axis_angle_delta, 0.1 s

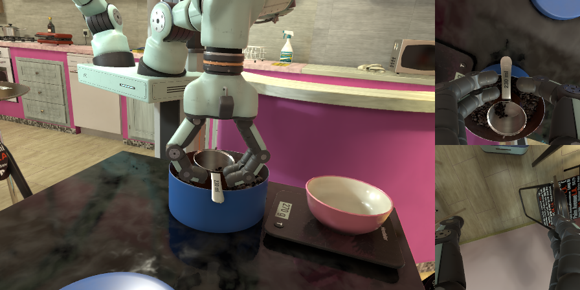R 659 62 977, 0 0 -100, 0 100 0, 152, tips 0 -92 177, 15 90 178, -15 90 178. L 416 763 850, 0 0 -100, 76 -64 0, 28, tips 0 26 159, 15 -24 160, -15 -25 160. Camera 760 1061 1074, -71 -62 -33, -67 74 6

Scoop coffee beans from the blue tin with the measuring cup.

right index: 0.0 0.0 0.0; middle: 0.0 0.0 0.0
left gripper: 2.8; thumb: 0.0 0.1 0.0; index: 0.0 0.0 0.0; middle: 0.0 0.1 0.0
